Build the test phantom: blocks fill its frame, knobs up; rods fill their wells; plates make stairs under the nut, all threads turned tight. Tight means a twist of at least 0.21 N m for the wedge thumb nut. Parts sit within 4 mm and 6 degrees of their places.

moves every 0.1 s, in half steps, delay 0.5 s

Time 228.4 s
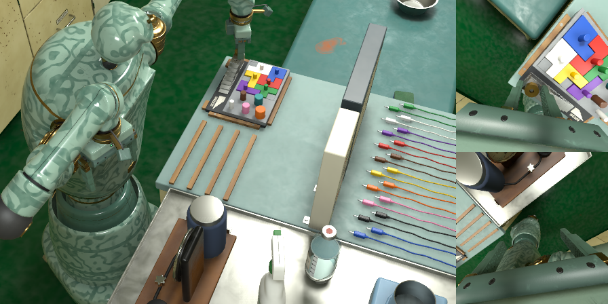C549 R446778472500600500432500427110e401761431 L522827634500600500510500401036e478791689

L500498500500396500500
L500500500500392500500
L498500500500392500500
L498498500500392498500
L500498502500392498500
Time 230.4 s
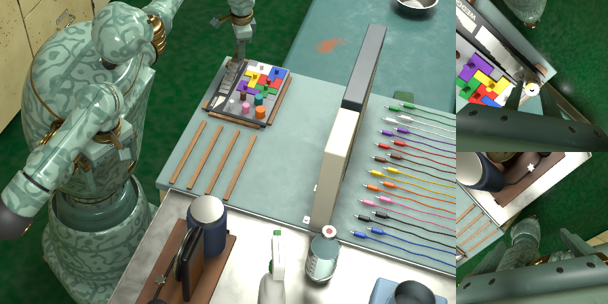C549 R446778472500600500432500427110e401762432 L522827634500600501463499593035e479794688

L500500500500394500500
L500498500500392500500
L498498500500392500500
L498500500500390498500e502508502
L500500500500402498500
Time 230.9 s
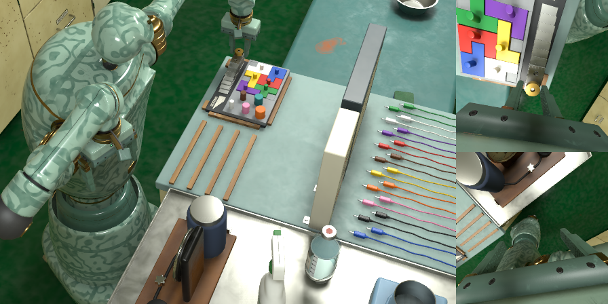C549 R446778472500600500432500427110e401761432 L522828634500600501402500517035e479794688

L500498500500422500500
L498498500500450500500
L498500500500478500500
hold
hold
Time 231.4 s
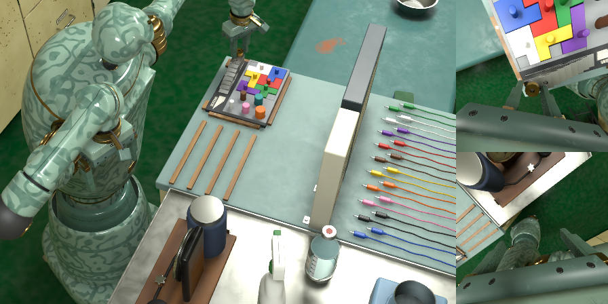C549 R446778472500600500432500427110e401762432 L522828634500600501433500426035e479795688

L500498500500502500465
hold
hold
hold
L500500502500512500500
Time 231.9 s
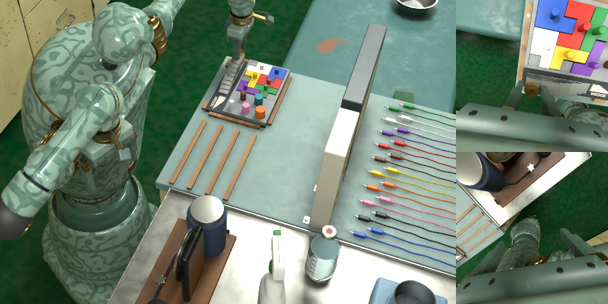C549 R446778472500600500432500427110e401762432 L522828634500600501460500409035e479795688

L500500502500536500500
L500500502500562500500
L500500502500586500500
L500500502500600500500
L500500502500604500500
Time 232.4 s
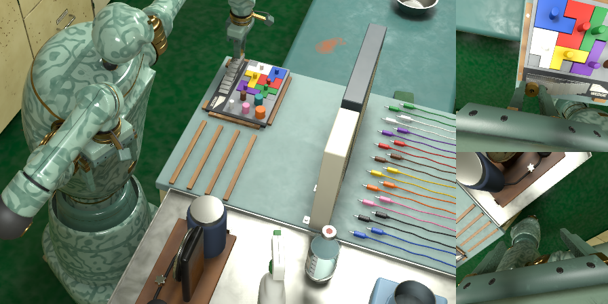C549 R446778472500600500432500427110e401762432 L522827634500600501458500409026e479795688

L500500502500604502500e504504502
L502498502500604502500
L502498502500606500500
L502498502500606500500
L502498502500606500500
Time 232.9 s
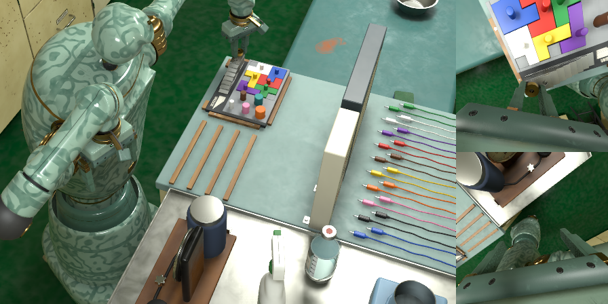C549 R446778472500600500432500427110e401762432 L522828634500600501409500459026e479794688

L504498502502606500500
L504498502502606500500
L504498502500606500500
L504498502500604500500e504504502
L506498500500606500500
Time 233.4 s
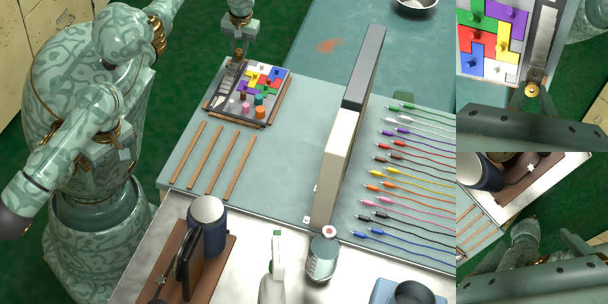C549 R446778472500600500432500427110e401762432 L522828634500600500415500553026e479794689

L506498500500608498500
L506498500500606498500
L506498500500606498500
L504498498500608498500
L504498498500608498500
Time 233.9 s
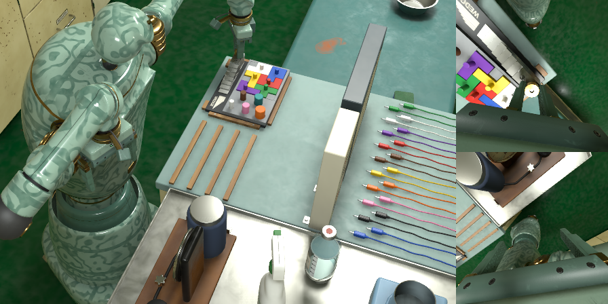C549 R446778472500600500432500427110e401761432 L522828634500600500496500600026e479793689

L504498498500608500500
L504498498500608500500e504502500
L504498496500608500500
L502498496498608500500
L502498496498608500500
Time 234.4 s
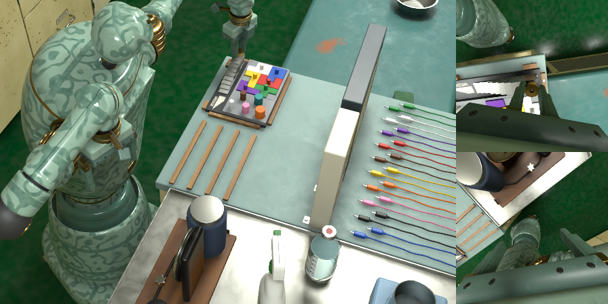C549 R446778472500600500432500427110e401761432 L522828635500600501581500559026e478792689

L502498496500596500500
L500498498500578500500
L500498498500552500500
L500498498500526500500
L502498498500512500500
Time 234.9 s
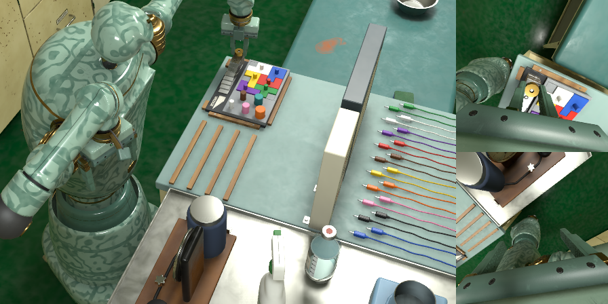C549 R446778472500600500432500427110e401761432 L522828635500600500594500465026e477792689

hold
hold
L502498498500504500513
hold
L500498500
